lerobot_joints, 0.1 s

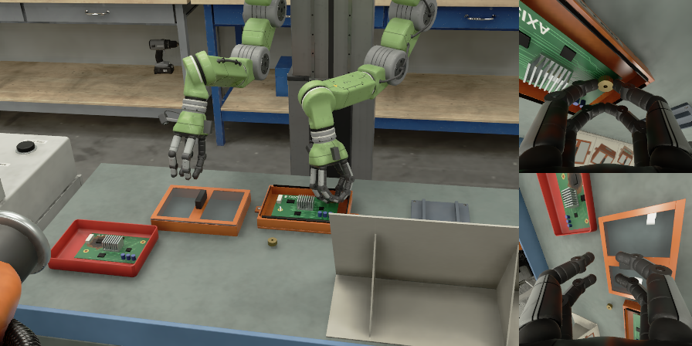R joints 11 -26 61 79 32 -103 -152, 535 -288 137, 46 -10 -88, -88 10 -46, 29, tips 19 -23 147, 18 22 146, -18 22 146, -18 -22 146. L joints -30 -27 61 64 17 -111 14, 456 72 43, 26 22 -94, -64 77 0, 15, tips 19 15 146, 18 -16 146, -18 -6 142, -18 4 142. Torso joints 805. Base. Camera 1821 212 917, -84 -20 -50, -21 98 -5
{"right_j1.pos": 11.0, "right_j2.pos": -26.4, "right_j3.pos": 61.0, "right_j4.pos": 78.7, "right_j5.pos": 31.7, "right_j6.pos": -103.1, "right_j7.pos": -151.9, "right_grip.pos": 23, "right_thumb_x.pos": 18.6, "right_thumb_y.pos": -22.6, "right_thumb_z.pos": 146.8, "right_index_x.pos": 18.4, "right_index_y.pos": 22.1, "right_index_z.pos": 146.3, "right_middle_x.pos": -18.4, "right_middle_y.pos": 22.0, "right_middle_z.pos": 146.4, "right_ring_x.pos": -18.4, "right_ring_y.pos": -22.2, "right_ring_z.pos": 146.4, "left_j1.pos": -30.4, "left_j2.pos": -26.5, "left_j3.pos": 60.7, "left_j4.pos": 64.0, "left_j5.pos": 17.0, "left_j6.pos": -110.9, "left_j7.pos": 14.2, "left_grip.pos": 12, "left_thumb_x.pos": 18.6, "left_thumb_y.pos": 15.1, "left_thumb_z.pos": 145.7, "left_index_x.pos": 18.4, "left_index_y.pos": -15.9, "left_index_z.pos": 145.8, "left_middle_x.pos": -18.4, "left_middle_y.pos": -5.9, "left_middle_z.pos": 141.8, "left_ring_x.pos": -18.4, "left_ring_y.pos": 4.4, "left_ring_z.pos": 141.9, "t1.pos": 804.9, "forward.pos": 0.0, "left.pos": 0.0, "turn_left.pos": 0.0}

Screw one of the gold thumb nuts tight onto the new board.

{"right_j1.pos": 11.0, "right_j2.pos": -26.4, "right_j3.pos": 61.0, "right_j4.pos": 78.8, "right_j5.pos": 31.6, "right_j6.pos": -103.1, "right_j7.pos": -151.9, "right_grip.pos": 23, "right_thumb_x.pos": 18.5, "right_thumb_y.pos": -22.1, "right_thumb_z.pos": 146.9, "right_index_x.pos": 18.4, "right_index_y.pos": 22.1, "right_index_z.pos": 146.5, "right_middle_x.pos": -18.4, "right_middle_y.pos": 22.3, "right_middle_z.pos": 146.5, "right_ring_x.pos": -18.4, "right_ring_y.pos": -22.5, "right_ring_z.pos": 146.5, "left_j1.pos": -27.1, "left_j2.pos": -31.1, "left_j3.pos": 58.5, "left_j4.pos": 72.3, "left_j5.pos": 18.9, "left_j6.pos": -101.5, "left_j7.pos": -18.9, "left_grip.pos": 0, "left_thumb_x.pos": 18.6, "left_thumb_y.pos": -2.9, "left_thumb_z.pos": 137.7, "left_index_x.pos": 19.4, "left_index_y.pos": 11.1, "left_index_z.pos": 132.8, "left_middle_x.pos": -18.4, "left_middle_y.pos": 9.1, "left_middle_z.pos": 134.8, "left_ring_x.pos": -18.4, "left_ring_y.pos": -10.6, "left_ring_z.pos": 133.8, "t1.pos": 804.9, "forward.pos": 0.0, "left.pos": 0.0, "turn_left.pos": 0.0}
